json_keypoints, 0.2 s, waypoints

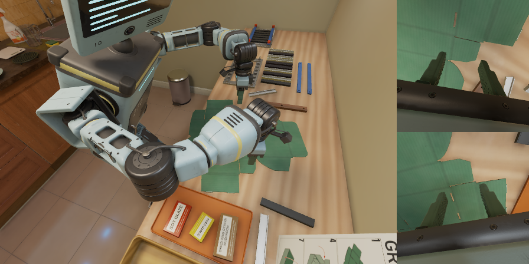R 579 -186 118, 0 9 -100, 9 -99 -9, 56. L 530 130 118, -1 -6 -100, -8 99 -6, 56. Base. Camera 503 -587 677, -17 64 -75, 98 18 -7
{"right": {"points": [579.7, -197.1, 237.1, 575.8, -148.4, 121.1, 583.0, -223.8, 114.2]}, "left": {"points": [530.4, 137.9, 237.3, 526.7, 168.3, 115.2, 532.7, 92.5, 119.9]}, "base": [0.0, 0.0, 0.000]}

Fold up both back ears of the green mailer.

{"right": {"points": [580.3, -196.9, 199.7, 576.0, -148.3, 83.6, 583.2, -223.8, 76.7]}, "left": {"points": [543.0, 159.3, 198.5, 539.4, 188.7, 76.1, 546.6, 113.0, 81.5]}, "base": [0.1, 0.1, 0.000]}
